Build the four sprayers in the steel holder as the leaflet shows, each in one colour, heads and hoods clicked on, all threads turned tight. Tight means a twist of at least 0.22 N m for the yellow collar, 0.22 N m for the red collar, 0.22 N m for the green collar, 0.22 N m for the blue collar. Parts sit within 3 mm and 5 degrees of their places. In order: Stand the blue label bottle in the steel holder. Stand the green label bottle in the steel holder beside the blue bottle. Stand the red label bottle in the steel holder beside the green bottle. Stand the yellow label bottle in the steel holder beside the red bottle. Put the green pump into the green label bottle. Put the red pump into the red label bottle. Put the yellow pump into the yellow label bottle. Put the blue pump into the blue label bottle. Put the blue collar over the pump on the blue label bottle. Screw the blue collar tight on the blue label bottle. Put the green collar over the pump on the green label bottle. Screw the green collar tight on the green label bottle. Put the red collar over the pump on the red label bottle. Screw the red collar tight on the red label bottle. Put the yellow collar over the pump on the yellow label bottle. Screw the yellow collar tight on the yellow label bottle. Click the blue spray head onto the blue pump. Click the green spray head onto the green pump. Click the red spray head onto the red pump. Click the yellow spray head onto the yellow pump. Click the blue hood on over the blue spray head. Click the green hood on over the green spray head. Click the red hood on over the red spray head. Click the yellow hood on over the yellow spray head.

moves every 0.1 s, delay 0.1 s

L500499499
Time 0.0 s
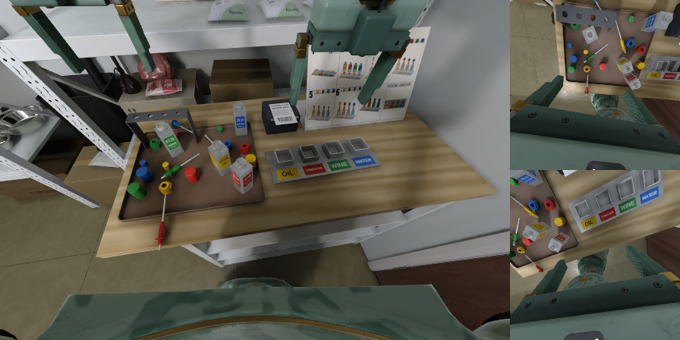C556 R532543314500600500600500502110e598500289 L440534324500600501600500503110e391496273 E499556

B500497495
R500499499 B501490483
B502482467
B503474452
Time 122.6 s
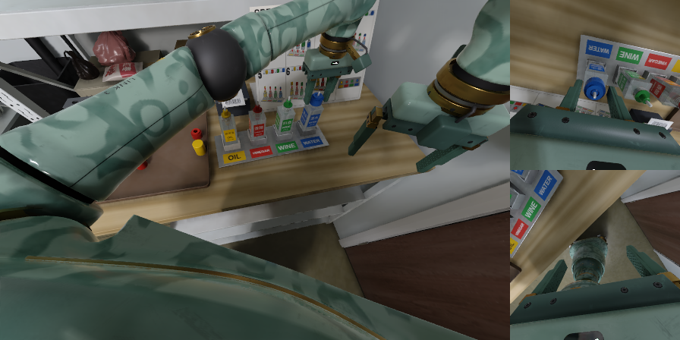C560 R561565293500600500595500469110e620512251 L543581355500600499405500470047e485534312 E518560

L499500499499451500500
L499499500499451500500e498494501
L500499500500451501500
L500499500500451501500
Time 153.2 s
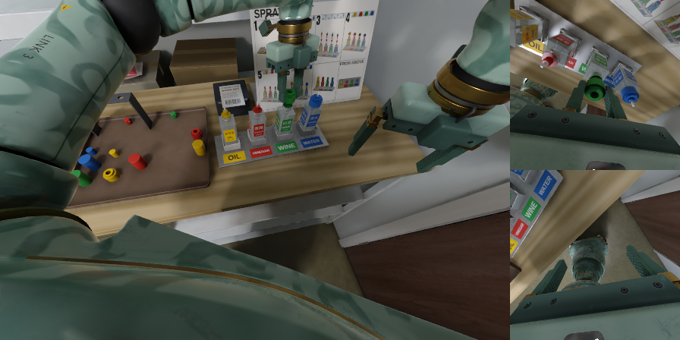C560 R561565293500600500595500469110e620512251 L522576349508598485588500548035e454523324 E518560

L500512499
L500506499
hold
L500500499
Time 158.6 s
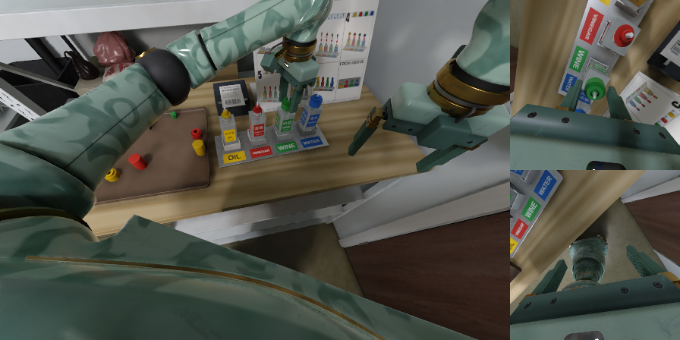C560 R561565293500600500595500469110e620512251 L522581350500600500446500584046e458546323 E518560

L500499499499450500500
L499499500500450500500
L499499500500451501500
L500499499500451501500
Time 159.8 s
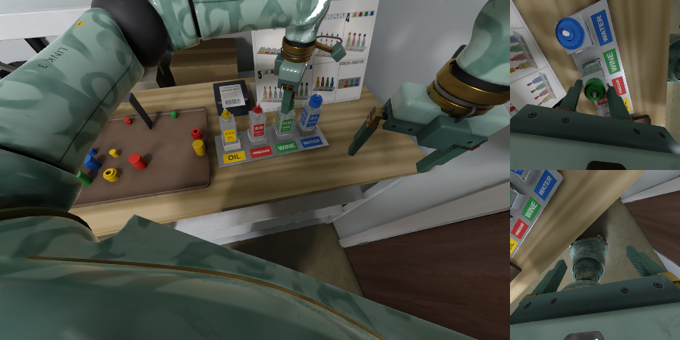C560 R561565293500600500595500469110e621512252 L522581350500600500475500403046e454528324 E518560

L500499499500450501500
L499499499500451501500
L499499499500452500500
L500500500500461500500
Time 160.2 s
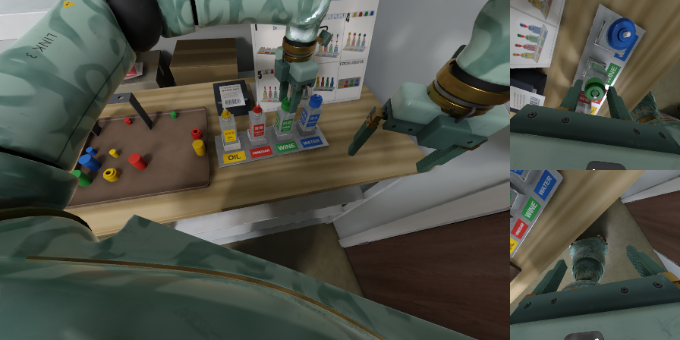C560 R561565293500600500595500469110e620512252 L522581350500600500549500413046e455522324 E518560

L500500500500476500481
L500499499500507500500
L500499499500536500500
L500500499500548499500
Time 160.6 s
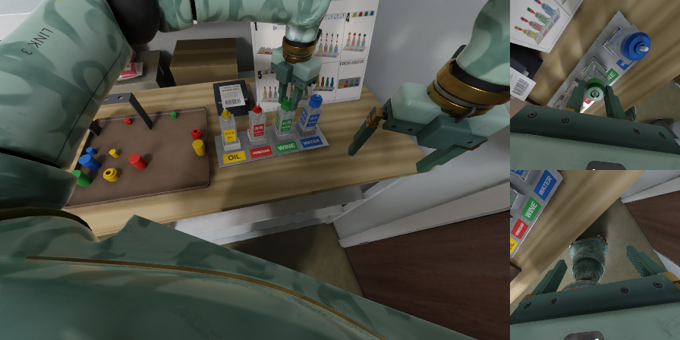C560 R561565293500600500595500469110e620512252 L522581350500600500560500420035e455520323 E518560

L500500499500550499500
L500499499500551499490
L500499499500550499500
L500500499500549499500
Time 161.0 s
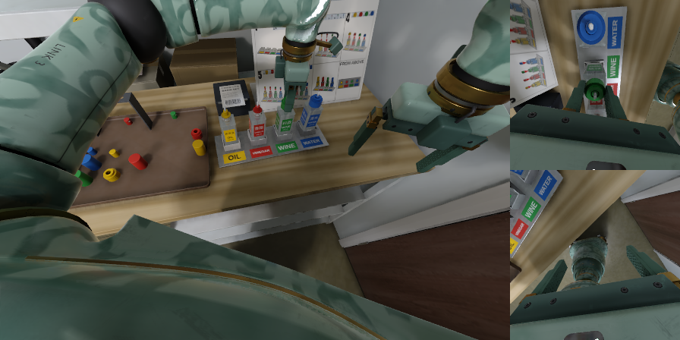C560 R561565293500600500595500469110e620512251 L522581350500600500487500401035e455526324 E518560

L500500499500550499500
L500500499500550499500
L500499499500550499500
L500499499500550499500
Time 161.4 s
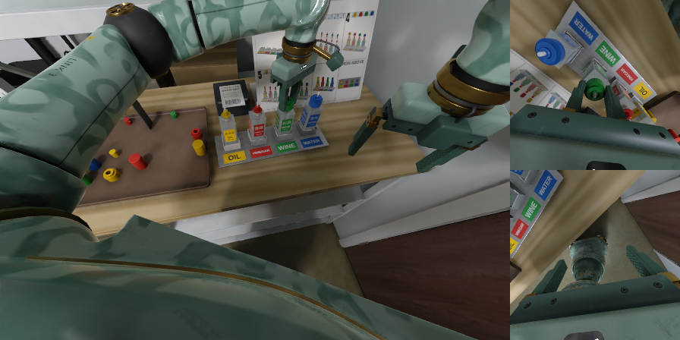C560 R561565293500600500595500469110e620512251 L522581350500600500421500438035e455532324 E518560

L501500499500550499500
L501500500500550499500
L500500500501550499500
L500500499501550499500
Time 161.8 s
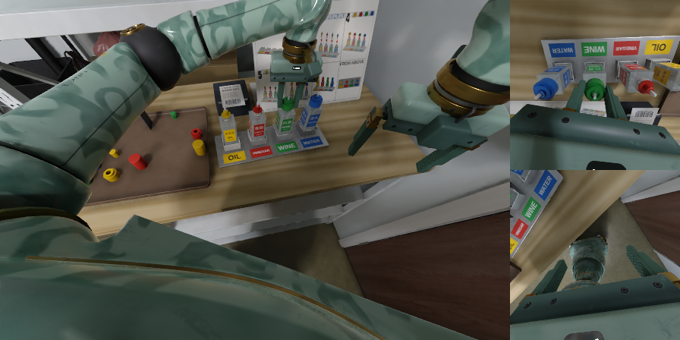C560 R561565293500600500595500469110e620512251 L522581350499600499401499511035e456538324 E518560

L501499499500549499500
L501499500500549498500
L500500500500550498500
L500500499500550498500
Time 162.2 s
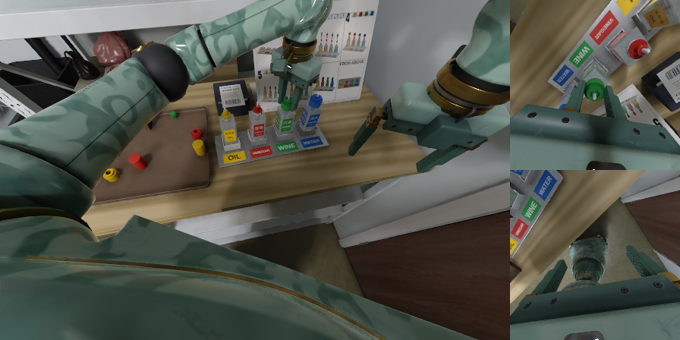C560 R561565293500600500595500469110e620512251 L522581350499600500436500577035e458544323 E518560

L501500499500548499500
L501500499500539499500
L500499499500528499500
L500499499500515499500
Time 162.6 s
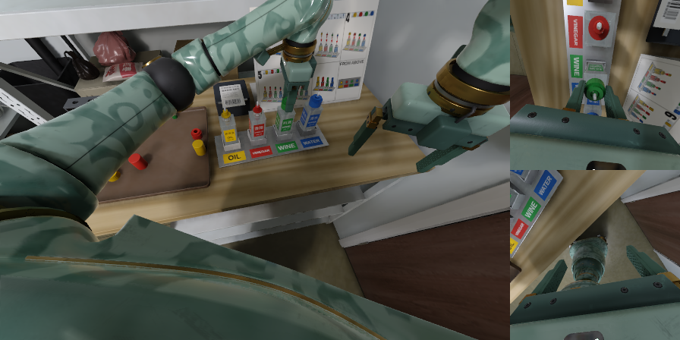C560 R561565293500600500595500469110e620512252 L522581350500600500496500600035e459549322 E518560

hold
hold
L500500499500479500511
L500500499499457500500
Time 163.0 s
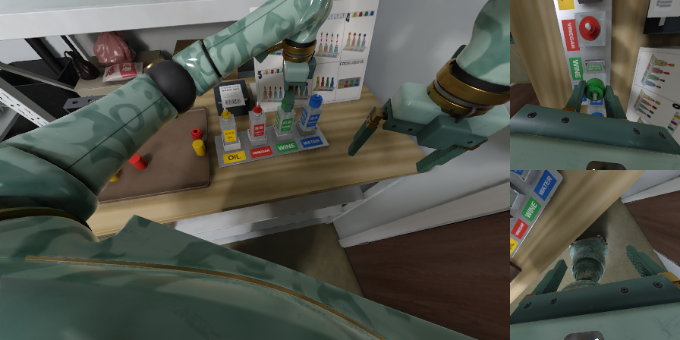C560 R561565293500600500595500469110e620512251 L522581350500600500500500600035e460550322 E518560

L500499499499450500500
L499499499500450501500
L500499499500450501500
L500499500499450500500
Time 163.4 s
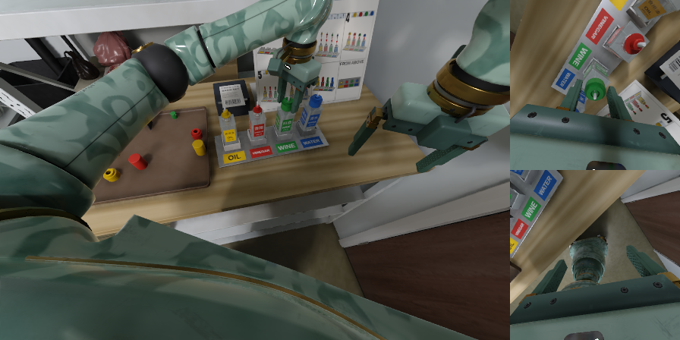C560 R561565293500600500595500469110e620512251 L522581350499600500431499572046e457544323 E518560

L499499500499450500500
L499499500500451501500
L500499499500451501500
L500499499500450500500
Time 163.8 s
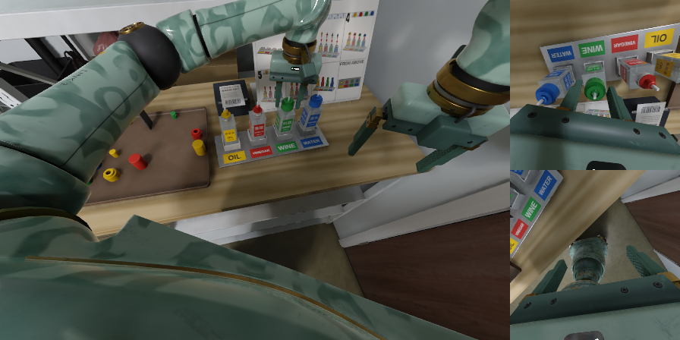C560 R561565293500600500595500469110e621512251 L522581350500600500400500504046e456538324 E518560

L500499500500450500500
L499500500499451501500
L499500499499451501500
L500499499500450501500
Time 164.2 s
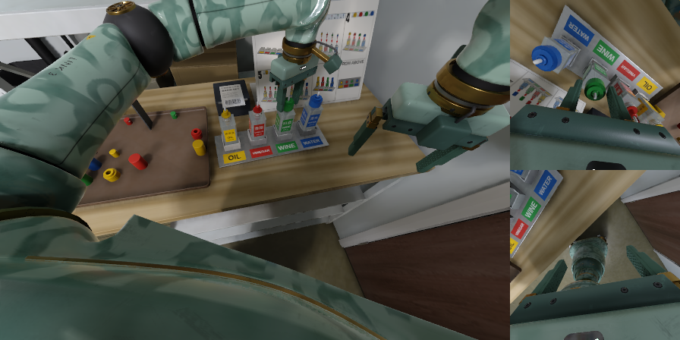C560 R561565293500600500595500469110e620512252 L522581350500600499426500433046e455532324 E518560

L500499499500450500500
L500499499500450500500
L499499500500450501500
L500499500499451501500
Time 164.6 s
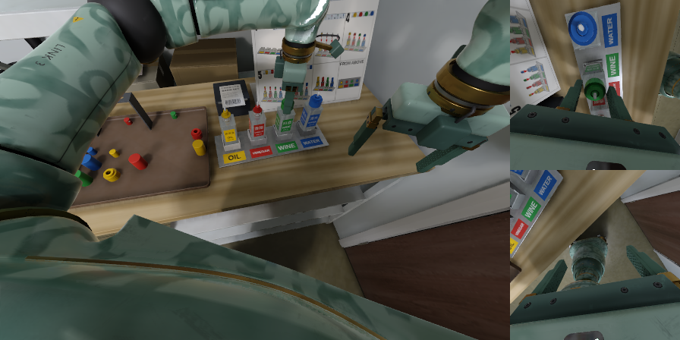C560 R561565293500600500595500469110e620512252 L522581350500600500494500400046e454526324 E518560

L500499499499451500500
L500499499500452500500
L500500500500461501500
L500500499500476500481
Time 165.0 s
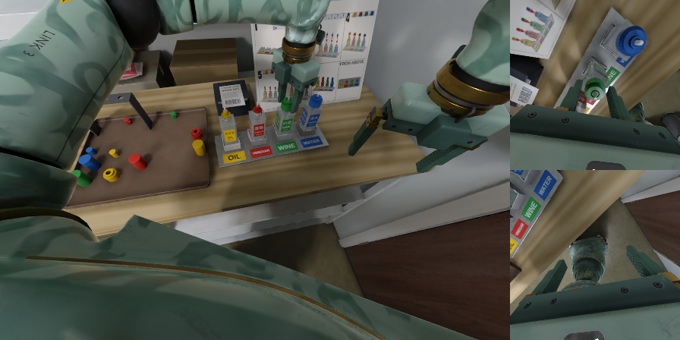C560 R561565293500600500595500469110e621512252 L522581350500600500563500422046e455521323 E518560

L500499499500507500500
L499499500500536500500
L500500499500548499500
L500500499500550499500
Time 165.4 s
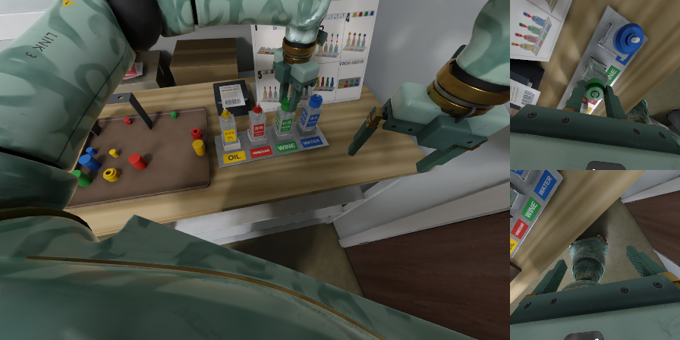C560 R561565293500600500595500469110e620512251 L522581350500600500543500410035e455521323 E518560

L500499499500550499500
L500499500500550499500
L500500500500550499500
L500500499501550499500
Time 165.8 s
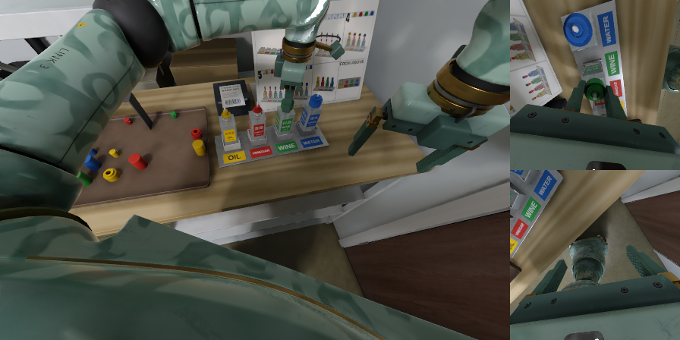C560 R561565293500600500595500469110e620512251 L522581350500600499468499405035e455528324 E518560

L500500499501550499500
L500499500501550499500
L500499500500550499500
L501500500500550499500
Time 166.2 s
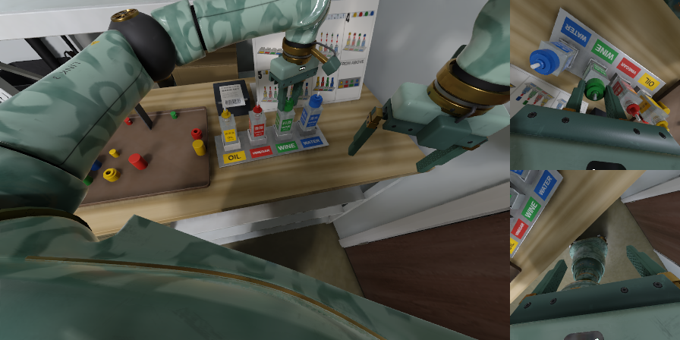C560 R561565293500600500595500469110e620512252 L522581350499600500411499455035e455534324 E518560

L501500499501550498500
L501499499501549498500
L500499500500549498500
L501500499500550499500
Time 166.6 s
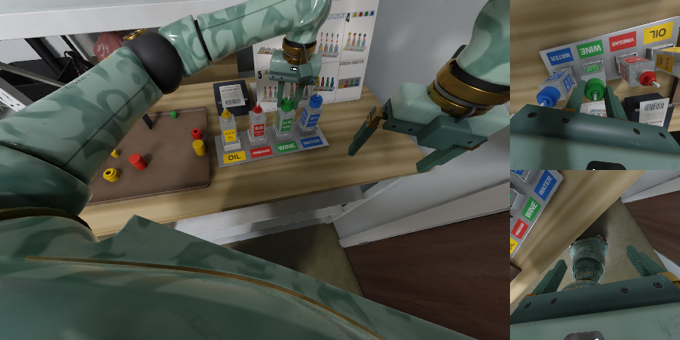C560 R561565293500600500595500469110e621512251 L522582350499600500404499529035e456540324 E518560

L501500499501550499500
L501500499500550498500
L500500499499550498500
L500500499500548499500
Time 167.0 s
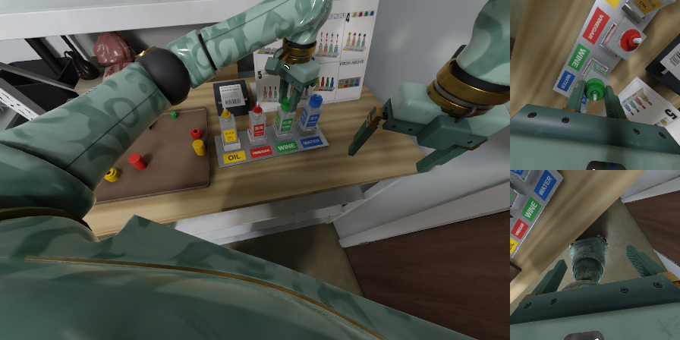C560 R561565293500600500595500469110e620512251 L522582350499600500452499588035e458545323 E518560

L500500499500539499500
L500499499500528499500
L500499499500515500500
hold
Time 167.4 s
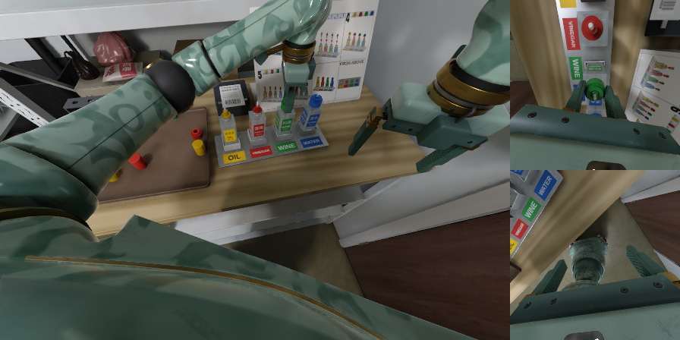C560 R561565293500600500595500469110e620512251 L522582350500600501503499600035e459550322 E518560

hold
L500500499499479500511
L500500499499457500500
L500499499499450500500
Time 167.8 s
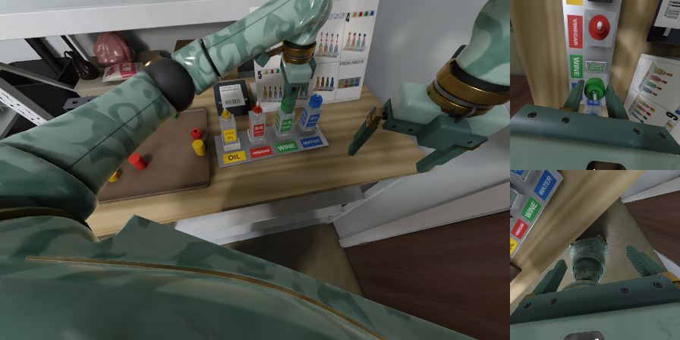C560 R561565293500600500595500469110e620512251 L522582350500600500482500598046e459549322 E518560

L499499499499450500500
L499499500500450501500
L500499500500450501500
L500499499500450500500
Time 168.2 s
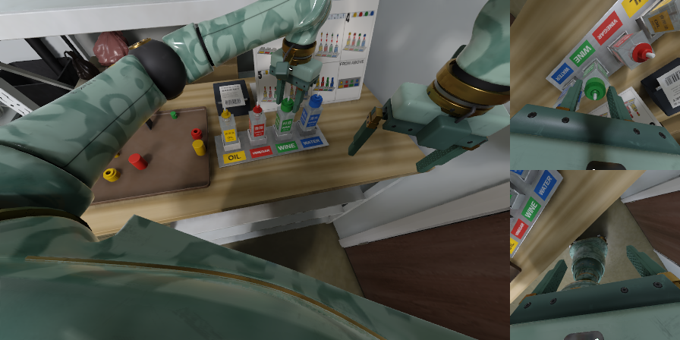C560 R561565293500600500595500469110e620512251 L522582350499600500418499558046e457543324 E518560

L500499499499451500500
L500499499499451500500
L500499500500450501500
L499499500500450501500
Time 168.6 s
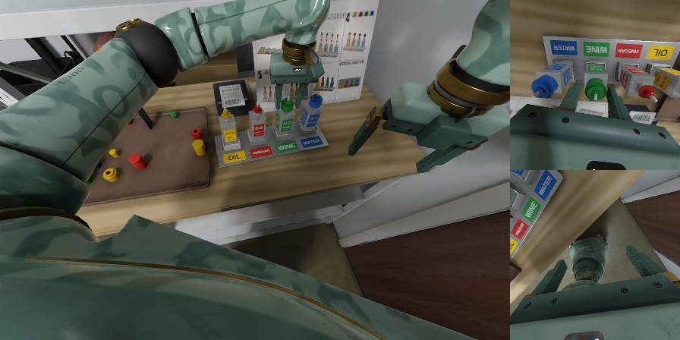C560 R561565293500600500595500469110e620512251 L522582350500600500401500484046e455537324 E518560

L499499499499451501500
L499500499499451500500
L500500500500450500500
L500499500500450501500
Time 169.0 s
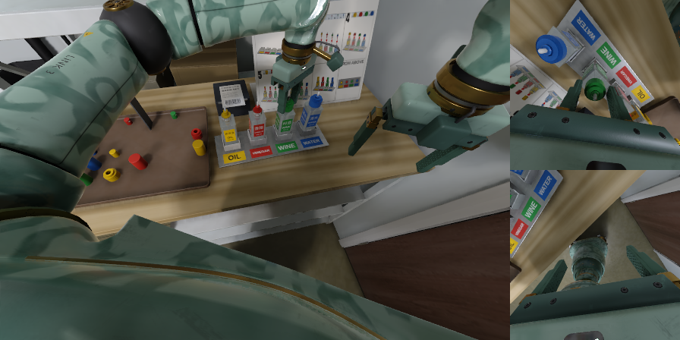C560 R561565293500600500595500469110e620512252 L522582350500600500440500420046e454531324 E518560

L500499499499450501500
L500499499499450501500
L500499499500451501500
L500499499500450500500
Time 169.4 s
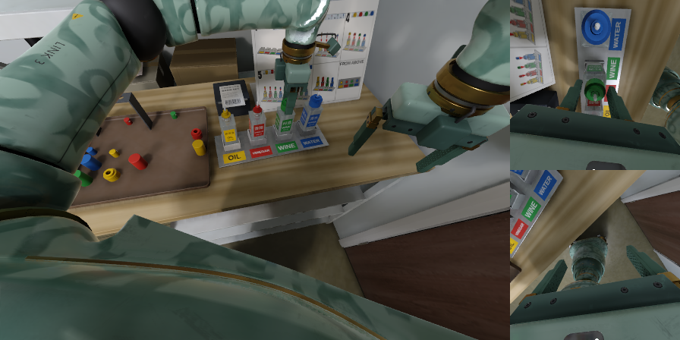C560 R561565293500600500595500469110e620512251 L522582350500600500513500401046e455525324 E518560

L500499499500452500500
L499499500500461500500
L500500500500476500481
L500500499500507500500
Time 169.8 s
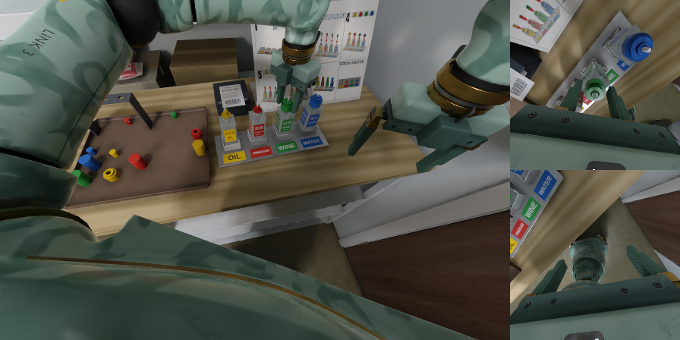C560 R561565293500600500595500469110e620512252 L522582350500600500570500429046e455520323 E518560

L500499499500536500500
L500499499500548499500
L500500499500551499500
L500500499500551500500
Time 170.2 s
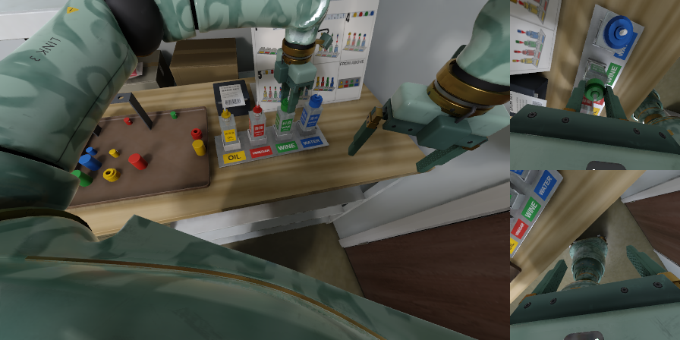C560 R561565293500600500595500469110e620512251 L522582350500600500525500403035e455523324 E518560

L500500499500550500490
L500500499500549499500
L500499500500549499500
L500499500500550499500
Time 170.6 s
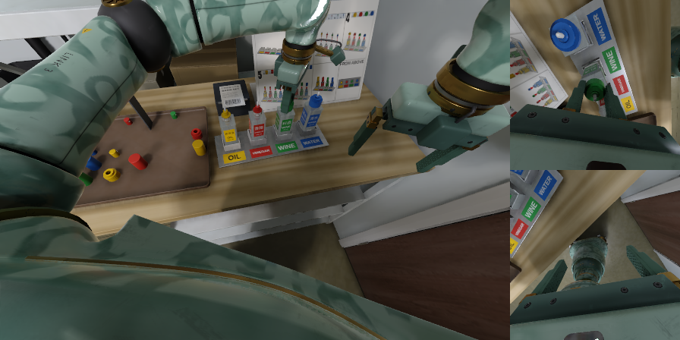C560 R561565293500600500595500469110e620512251 L522582350500600500451500413035e455530324 E518560

L500500499500550499500
L500500499500550498500
L501500499500550498500
L501499499500550499500
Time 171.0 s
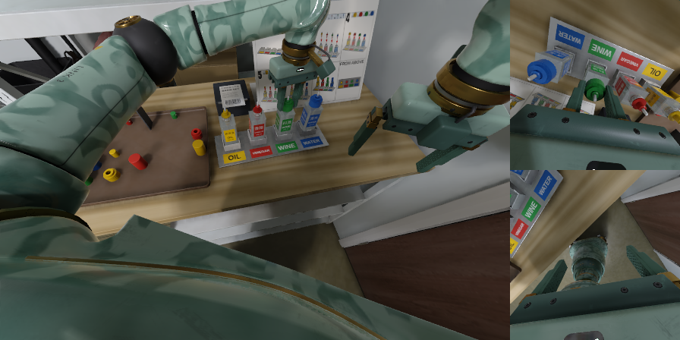C560 R561565293500600500595500469110e621512251 L522582350500600500404499473035e455536324 E518560

L501499499500550499500
L501500499500550498500
L500500499500550498500
L501500499500550498500
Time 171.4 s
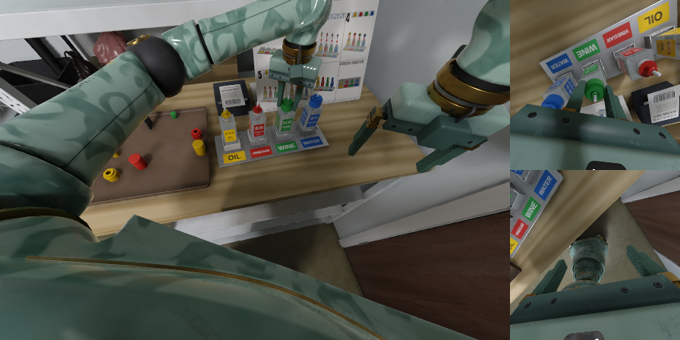C560 R561565293500600500595500469110e621512251 L522582350499600500412499548035e457541324 E518560

L501500499500549498500
L501500499500549498500
L501499499499548499500
L501499499499540499500
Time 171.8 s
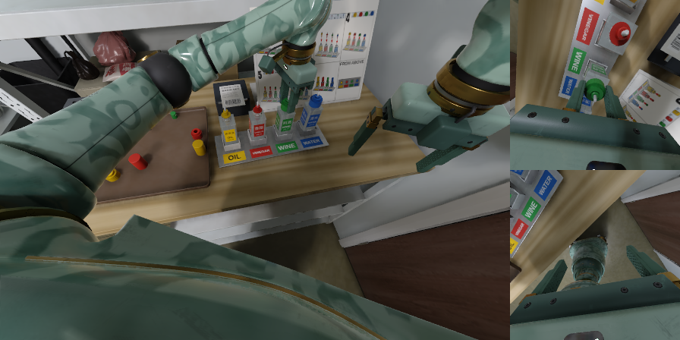C560 R561565293500600500595500469110e621512251 L522582350499600501469499595035e458547323 E518560

L501500498500528499500
L500500498500515499500
hold
hold
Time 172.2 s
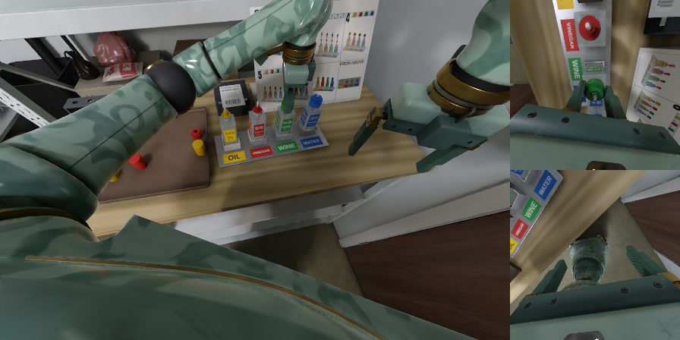C560 R561565293500600500595500469110e620512251 L522582350499600501505499600035e459550322 E518560

hold
L501499498499478500512
L501499498499457500500
L500499499499450500500
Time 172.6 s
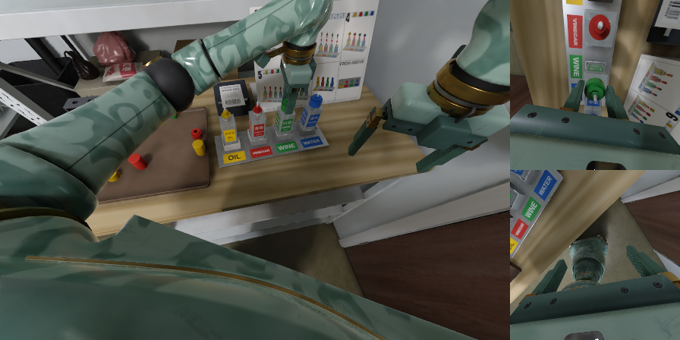C560 R561565293500600500595500469110e620512251 L522582350499600501482499598047e459549322 E518560

L499500500499450500500
L499499500499450500500
L499499500500450500500
L499499500500450501500
